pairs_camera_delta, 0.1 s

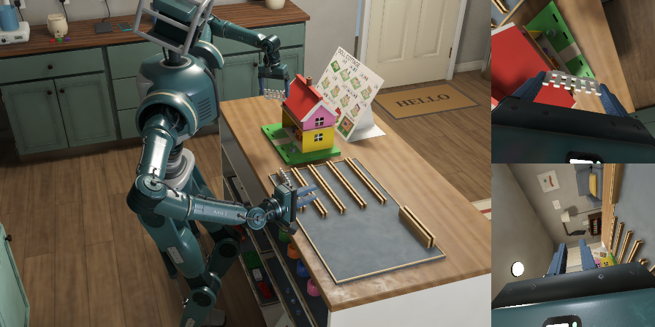R 192 84 1602, 83 -31 46, 1 84 54, 24. L 120 -289 2252, 11 82 55, -88 -17 43, 99. Base. Camera 1213, -2 -84 -54

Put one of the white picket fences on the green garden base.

R: position x=+0 y=+0 z=+0 | L: position x=+0 y=+0 z=+0 grip=-10 | base forward=-6 left=+11 turn_left=+0.0
